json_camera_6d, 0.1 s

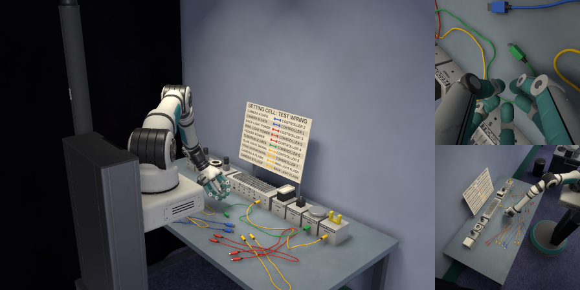R 24 226 1840, 55 83 10, -15 -3 99, 21, tips 0 -19 146, 17 -6 146, 11 15 146, -11 15 147, -17 -6 147. Base. Camera 1748, 0 -94 -34
{"arm": {"position": [0.024, 0.226, 1.840], "rotation": [-0.821, 0.560, -0.109, -0.148, -0.025, 0.989], "gripper": 0.021, "thumb": [0.000, -0.019, 0.146], "index": [0.017, -0.006, 0.146], "middle": [0.011, 0.015, 0.146], "ring": [-0.011, 0.015, 0.147], "little": [-0.017, -0.006, 0.147]}, "base": [0.000, 0.000, 0.000]}

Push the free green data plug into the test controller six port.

{"arm": {"position": [0.010, 0.230, 1.857], "rotation": [-0.732, 0.643, -0.223, -0.264, 0.034, 0.964], "gripper": 0.021, "thumb": [0.000, -0.019, 0.146], "index": [0.017, -0.006, 0.146], "middle": [0.011, 0.015, 0.146], "ring": [-0.011, 0.015, 0.147], "little": [-0.018, -0.006, 0.146]}, "base": [0.000, 0.000, 0.000]}
